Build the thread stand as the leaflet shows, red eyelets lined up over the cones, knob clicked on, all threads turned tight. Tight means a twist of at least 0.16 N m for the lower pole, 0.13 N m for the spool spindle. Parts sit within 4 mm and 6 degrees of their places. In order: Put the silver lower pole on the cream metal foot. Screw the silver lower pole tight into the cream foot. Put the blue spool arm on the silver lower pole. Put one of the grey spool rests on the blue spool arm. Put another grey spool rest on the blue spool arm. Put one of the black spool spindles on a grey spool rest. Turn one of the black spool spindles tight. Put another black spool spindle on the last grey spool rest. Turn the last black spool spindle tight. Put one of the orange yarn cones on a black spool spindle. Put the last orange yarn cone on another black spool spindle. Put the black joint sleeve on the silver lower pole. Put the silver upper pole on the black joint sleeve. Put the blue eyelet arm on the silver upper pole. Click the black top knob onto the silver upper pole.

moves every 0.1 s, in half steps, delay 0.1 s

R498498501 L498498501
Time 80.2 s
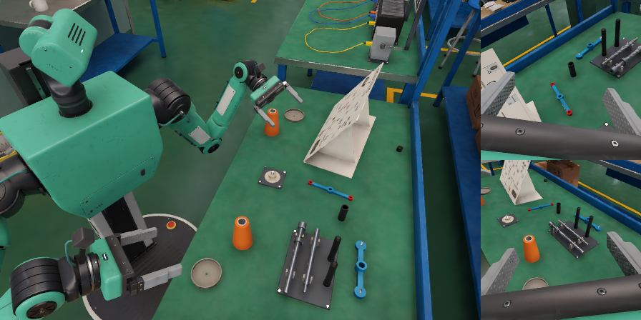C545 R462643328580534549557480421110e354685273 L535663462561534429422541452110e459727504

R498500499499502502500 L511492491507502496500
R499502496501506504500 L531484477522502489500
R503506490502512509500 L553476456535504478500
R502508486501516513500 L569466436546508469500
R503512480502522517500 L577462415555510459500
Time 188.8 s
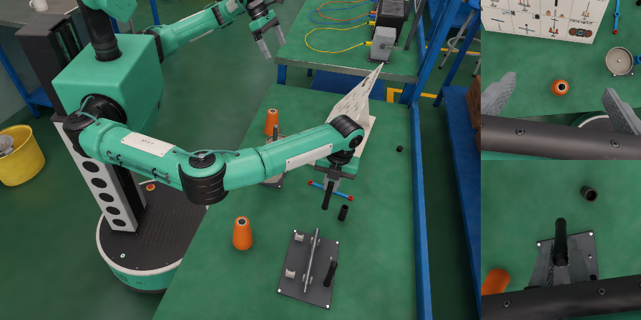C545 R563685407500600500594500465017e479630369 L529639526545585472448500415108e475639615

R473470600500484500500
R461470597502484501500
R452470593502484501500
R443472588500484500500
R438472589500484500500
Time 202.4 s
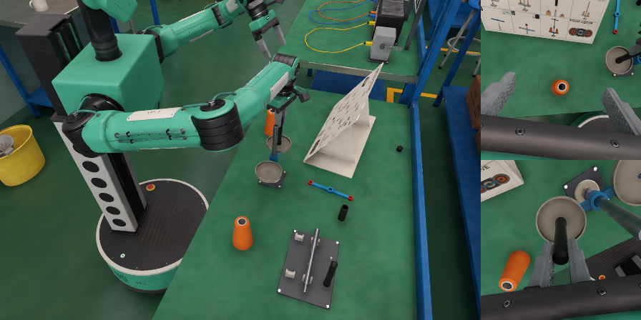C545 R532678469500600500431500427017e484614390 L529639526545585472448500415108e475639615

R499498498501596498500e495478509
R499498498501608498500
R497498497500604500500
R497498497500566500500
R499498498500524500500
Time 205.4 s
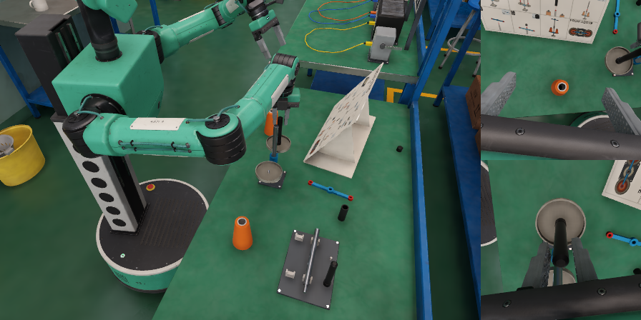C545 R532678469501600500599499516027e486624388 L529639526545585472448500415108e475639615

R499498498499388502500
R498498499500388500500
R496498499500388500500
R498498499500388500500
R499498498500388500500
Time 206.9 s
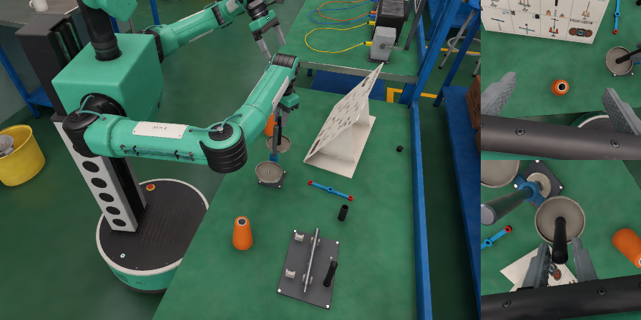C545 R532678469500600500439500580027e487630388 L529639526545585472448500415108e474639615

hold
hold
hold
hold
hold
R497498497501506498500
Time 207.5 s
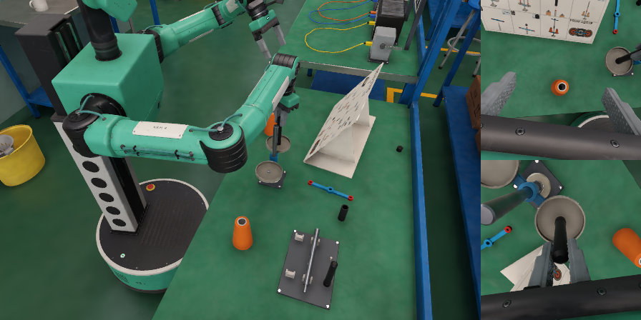C545 R532678469500600500440500580017e487630388 L529639526545585472448500415108e474639615

R497498497501546498500
R499498498500588500500
R499498498500608500500
R498498499500612500500
R496498499501612498500e499486504
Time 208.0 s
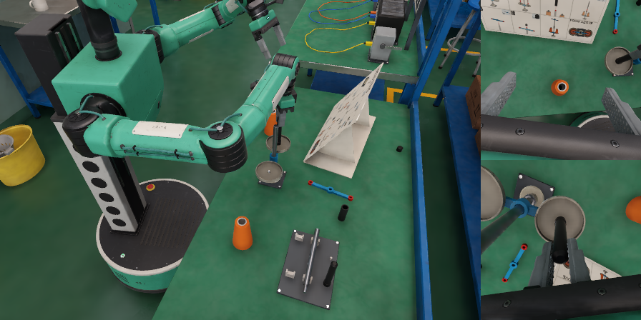C545 R532678469500600500500500600017e487629388 L529639526545585472448500415108e474639615

R496498499501612498500
R498498499501612498500
R498498499500612500500
R498496499502612501500
R498496499502612499500
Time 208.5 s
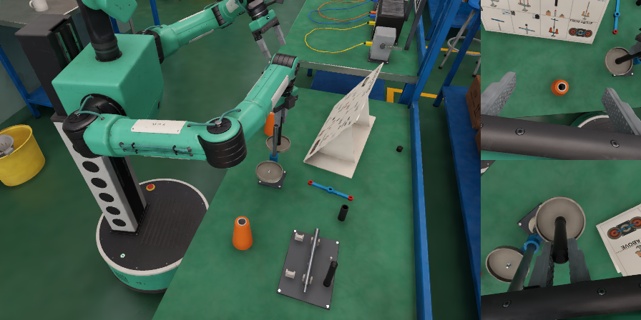C545 R532678469500600499586500550017e486625388 L529639526545585472448500415108e475639615

R498496499501612498500
R498496501501612498500e498486501
R498496499501612498500
R498496499501610498500
R496496501502610499500
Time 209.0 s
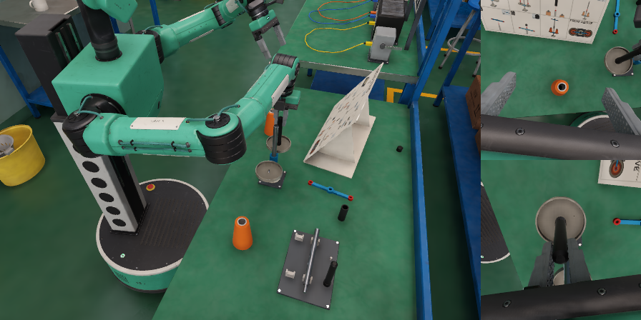C545 R532678469500600499587499450017e486622389 L529639526545585472448500415108e474639615

R498496499501612498500e497482503
R498496499501612498500
R498496499501612498500
R498496499501612498500
R498498499501608498500
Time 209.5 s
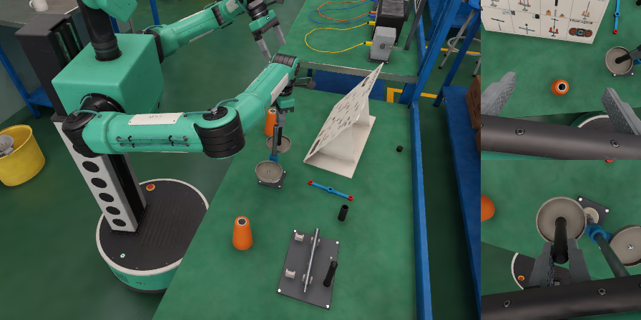C545 R532678469501600500501500400017e485617389 L529639526545585472448500415108e474639615

R496498499500582500500
R496498499500552500500
R499498498500540500500
R499498498500538500500e497490503
R499498498500536500500
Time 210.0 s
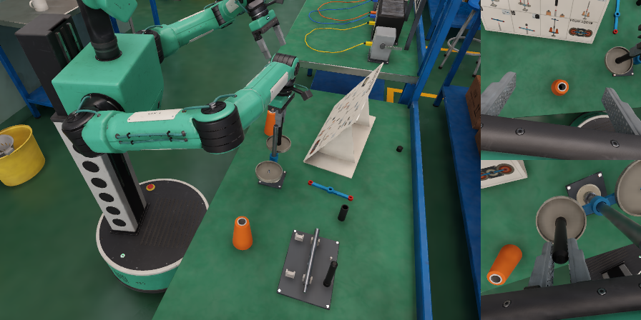C545 R532678469501600500443500418017e484615390 L529639526545585472448500415108e474639615

R496498499500542500500
R496498499500568500500
R497498497501594498500
R497498497501608498500
R497500497500604500500
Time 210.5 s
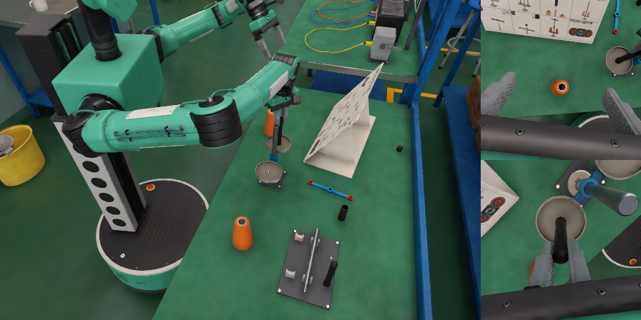C545 R532678469501600500405501468017e483611390 L529639526545585472448500415108e475639615

R499500498500566500500
R499500498500524500500
hold
hold
R497500497500500500510
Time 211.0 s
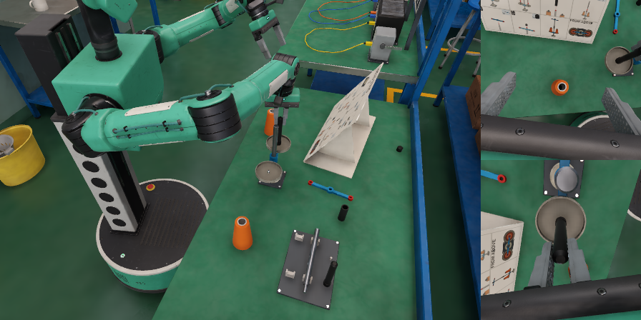C545 R532678469501600500400501507017e483609391 L529639526545585472448500415108e475639615

hold
R499498498500494500500
R498496499500456500500
R498496499502416501500
R498498499502400501500
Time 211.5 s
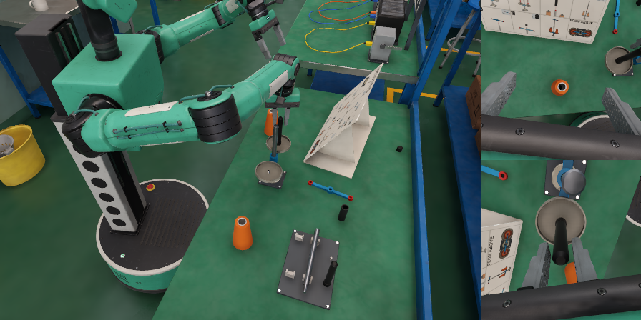C545 R532678469500600500401500485027e484611390 L529639526545585472448500415108e475639615

R499498498500396500500
R496498499500394500500e506516502
R498498499500394500500
R498498499500396500500
R499498498500396500500
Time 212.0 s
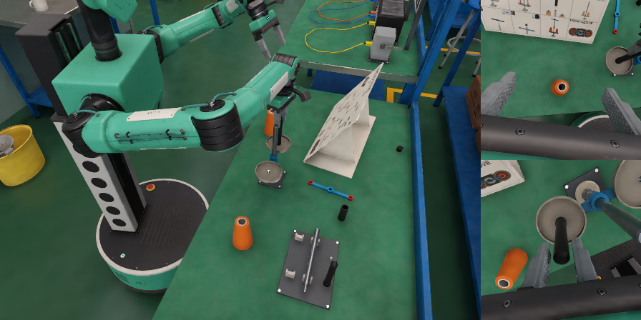C545 R532678469500600500457500410027e485616389 L529639526545585472448500415108e475639615

R499498498500396500500
R496498499500396500500
R496498499500394500500
R499498498500394500500
R499498498499396502500
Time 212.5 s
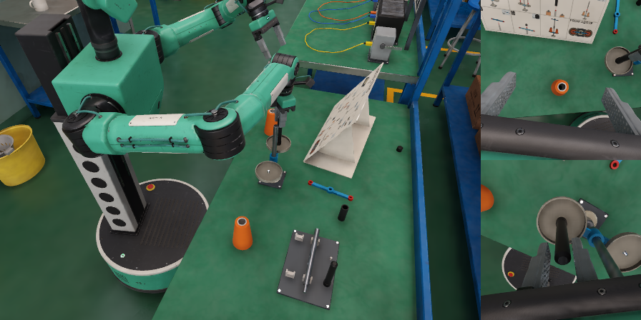C545 R532678469501600500551499414027e486621388 L529639526545585472448500415108e475639615

R499500498499396502500
R498498499500396500500e502510501
R498498499500396500500
R496498499500394500500
R497498497499394502500
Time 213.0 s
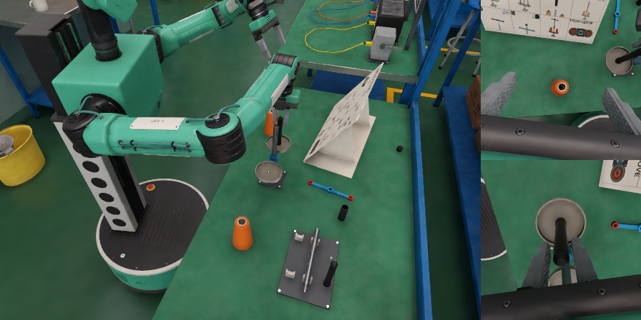C545 R532678469501600500600499494027e486624388 L529639526545585472448500415108e475639615

R499498498499396502500
R498498499500396500500
R498498499500394500500
R499498498500394500500
R499498498499396502500
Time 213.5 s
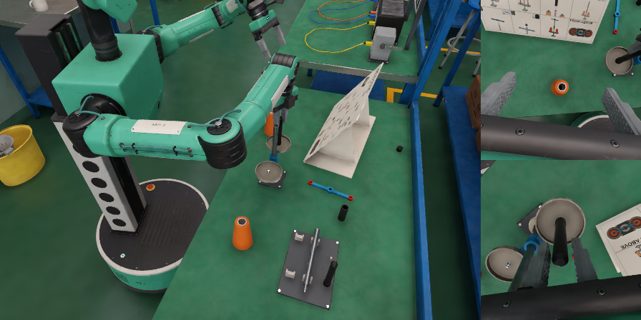C545 R532678469501600500560500580027e487627388 L529639526545585472448500415108e475639615

R496498499499396502500
R498498499500396500500e501504502
R498498499500396500500
R497498497500394500500
R497500497499402502500
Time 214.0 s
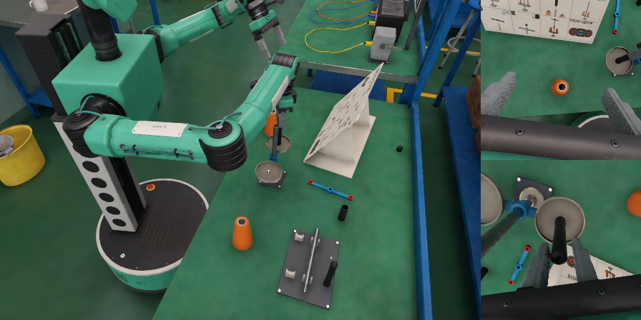C545 R532678469501600500467500594027e487629388 L529639526545585472448500415108e475639615

R499500498500438500500
R498498499500478500500
hold
hold
R498498499500500500473
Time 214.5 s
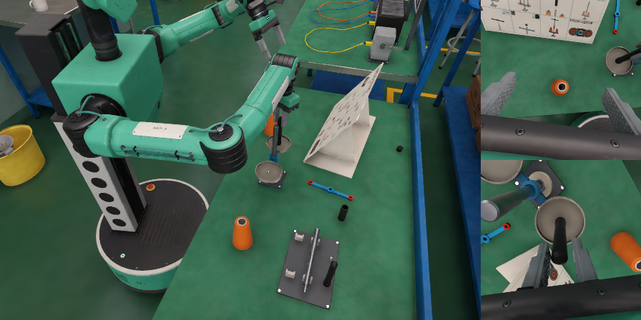C545 R532678469500600500435500576027e487630388 L529639526545585472448500415108e475639615

hold
hold
hold
R499498498501508498500
R499498498501544498500
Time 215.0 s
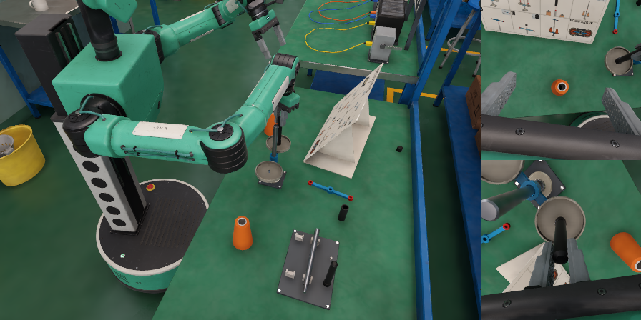C545 R532678469500600500436500577016e487630388 L529639526545585472448500415108e475639615

R499498498501582498500
R498498499500600500500
R496498499500604500500
R496498499501606498500e499490502
R497496497501604498500
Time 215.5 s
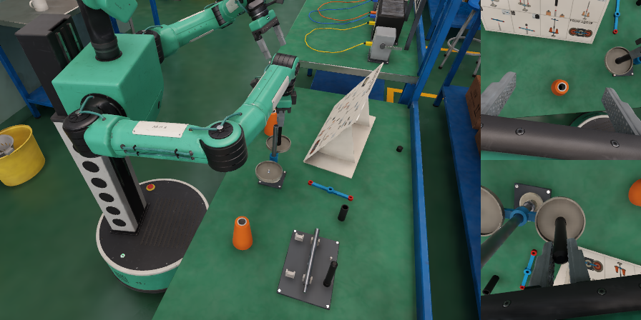C545 R532678469501600499519500598016e487628388 L529639526545585472448500415108e474639615

R499496498502604499500
R498498499500604500500
R498498499500604500500
R498496499501606498500e499486504
R498496499501606498500
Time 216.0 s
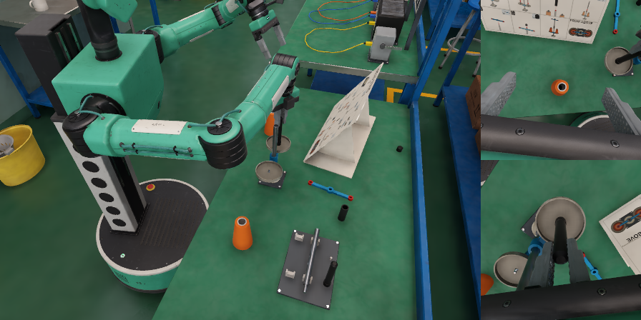C545 R532678469500600500592500539016e487625388 L529639526545585472448500415108e474639615

R496496499501604498500
R496496499501604498500
R498496499502604499500
R498496499502604501500e498484506
R498498499500604500500
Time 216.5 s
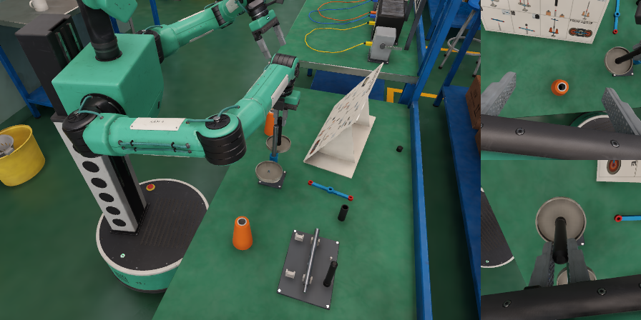C545 R532678469500600500584500446016e486622388 L529639526545585472448500415108e474639615

R498498499501604498500
R498496499501606498500
R498496499501606498500
R498498499501604498500
R498498499501604498500
